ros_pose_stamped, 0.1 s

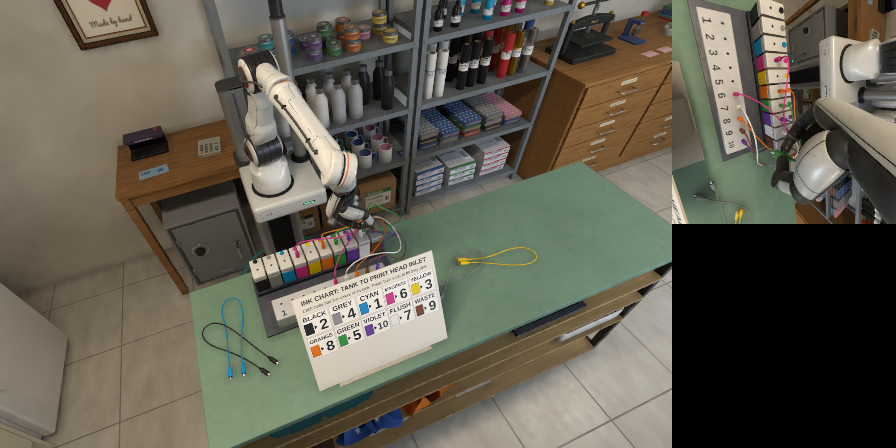R 549 190 1128, 19 60 -78, -75 -43 -51, 0, tips 25 52 155, 26 79 157, 9 64 90, -15 61 80, -31 59 73. Base. Camera 1254 -116 1960, -66 20 -73, 36 93 -7
pose: {position: {x: 0.5489, y: 0.1898, z: 1.1280}, orientation: {x: -0.843, y: 0.424, z: 0.052, w: 0.328}}
gripper: {position: 0.0000}
thumb: {thumb_x: 0.0250, thumb_y: 0.0519, thumb_z: 0.1553}
index: {index_x: 0.0260, index_y: 0.0792, index_z: 0.1575}
middle: {middle_x: 0.0092, middle_y: 0.0639, middle_z: 0.0899}
ring: {ring_x: -0.0146, ring_y: 0.0606, ring_z: 0.0801}
little: {little_x: -0.0310, little_y: 0.0595, little_z: 0.0728}
base: {forward: 0.0000, left: 0.0000, turn_left: 0.000}

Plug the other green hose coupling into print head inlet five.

pose: {position: {x: 0.5542, y: 0.1510, z: 1.1266}, orientation: {x: -0.781, y: 0.514, z: 0.085, w: 0.344}}
thumb: {thumb_x: 0.0279, thumb_y: 0.0759, thumb_z: 0.1414}
index: {index_x: 0.0308, index_y: 0.0562, index_z: 0.1425}
middle: {middle_x: 0.0092, middle_y: 0.0639, middle_z: 0.0897}
ring: {ring_x: -0.0140, ring_y: 0.0610, ring_z: 0.0803}
little: {little_x: -0.0302, little_y: 0.0596, little_z: 0.0726}
